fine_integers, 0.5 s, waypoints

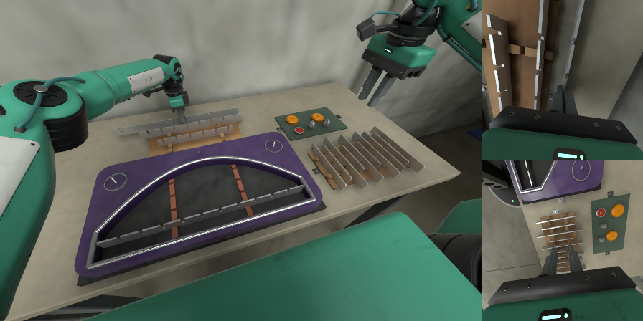R 419 -443 1108, 0 0 -100, 100 0 0, 22. L 785 32 883, 0 0 -100, 100 0 0, 4. Base. Head -17 50. Camera 129 -25 1347, 61 -19 -77, -29 -96 0
41923,-44321,110803,22179,22220,-47,2175,78500,3243,88293,-22209,-22215,-78,371,0,0,0,-2959,8740

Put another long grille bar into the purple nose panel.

41888,-44321,110821,22178,22219,-38,2175,74979,2824,95648,-22214,-22228,-92,48,1,2,-3,-2962,8741
